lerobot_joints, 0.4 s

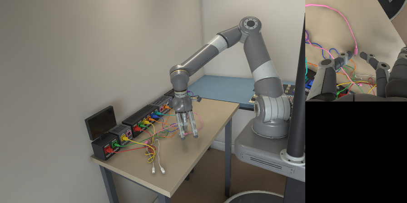R joints 56 41 90 126 -68 75 -97, 442 110 56, 0 0 -100, -71 70 0, 21, tips 0 -23 176, 30 124 157, 0 21 178, -30 125 157. Torso joints 607. Base. Camera -143 940 653, 63 -67 -40, -76 -64 -13
{"j1.pos": 56.0, "j2.pos": 41.0, "j3.pos": 90.0, "j4.pos": 126.4, "j5.pos": -68.1, "j6.pos": 75.0, "j7.pos": -96.7, "grip.pos": 14, "thumb_x.pos": 0.0, "thumb_y.pos": -23.1, "thumb_z.pos": 176.0, "index_x.pos": 30.3, "index_y.pos": 124.4, "index_z.pos": 157.3, "middle_x.pos": 0.0, "middle_y.pos": 21.1, "middle_z.pos": 177.9, "ring_x.pos": -30.3, "ring_y.pos": 124.8, "ring_z.pos": 156.9, "t1.pos": 606.6, "forward.pos": 0.0, "left.pos": 0.0, "turn_left.pos": 0.0}

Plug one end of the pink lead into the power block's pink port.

{"j1.pos": 54.7, "j2.pos": 41.5, "j3.pos": 88.1, "j4.pos": 127.0, "j5.pos": -68.8, "j6.pos": 73.3, "j7.pos": -94.7, "grip.pos": 13, "thumb_x.pos": 0.0, "thumb_y.pos": -22.8, "thumb_z.pos": 176.0, "index_x.pos": 30.3, "index_y.pos": 124.8, "index_z.pos": 157.0, "middle_x.pos": 0.0, "middle_y.pos": 21.1, "middle_z.pos": 178.2, "ring_x.pos": -30.3, "ring_y.pos": 125.0, "ring_z.pos": 156.9, "t1.pos": 606.6, "forward.pos": 0.0, "left.pos": 0.0, "turn_left.pos": 0.0}
